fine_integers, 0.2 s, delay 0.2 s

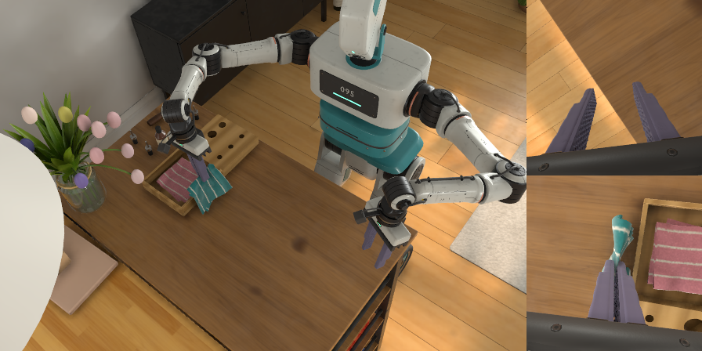R 560 -234 1071, 1 16 -99, -5 -99 -16, 3. L 480 312 1063, 15 -8 -98, -43 -90 0, 51. Base. Camera 1119 608 2344, -42 -44 -80, -63 77 -9
55968,-23367,107123,-29764,775,-92,254,48026,31216,106276,30140,-6743,2615,5096,0,0,0

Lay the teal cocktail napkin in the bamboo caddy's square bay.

55904,-30648,105550,-29178,762,-58,0,48024,31224,106254,30150,-6743,2607,5096,1,2,0
